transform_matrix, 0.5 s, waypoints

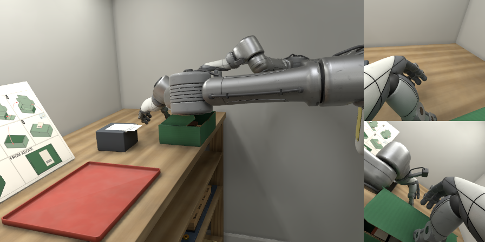R 660 -64 1032, 33 9 -94, 91 23 34, 54, tips 13 16 134, 25 86 135, 6 86 135, -11 86 131. L 854 -21 918, 14 -63 -77, -97 -22 1, 72, tips 11 -7 134, 25 -96 135, 7 -96 135, -12 -97 131. Base. Camera 87 921 1226, 55 -79 -26, -83 -56 -4
right matrix: -0.249 0.912 0.326 0.660 0.969 0.234 0.085 -0.064 0.001 0.337 -0.942 1.032; gripper: 0.054; thumb: 0.013 0.016 0.134; index: 0.025 0.086 0.135; middle: 0.006 0.086 0.135; ring: -0.011 0.086 0.131
left matrix: 0.176 -0.974 0.140 0.854 -0.747 -0.225 -0.626 -0.021 0.641 0.006 -0.767 0.918; gripper: 0.072; thumb: 0.011 -0.007 0.134; index: 0.025 -0.096 0.135; middle: 0.007 -0.096 0.135; ring: -0.012 -0.097 0.131
base: 0.000 0.000 0.000

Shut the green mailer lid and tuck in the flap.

right matrix: -0.256 0.857 0.447 0.684 0.967 0.225 0.123 -0.057 0.005 0.464 -0.886 0.987; gripper: 0.051; thumb: 0.014 0.018 0.134; index: 0.025 0.085 0.135; middle: 0.006 0.085 0.135
left matrix: 0.175 -0.974 0.145 0.854 -0.747 -0.227 -0.625 -0.022 0.641 0.001 -0.767 0.916; gripper: 0.077; thumb: 0.010 -0.003 0.133; ring: -0.012 -0.098 0.131
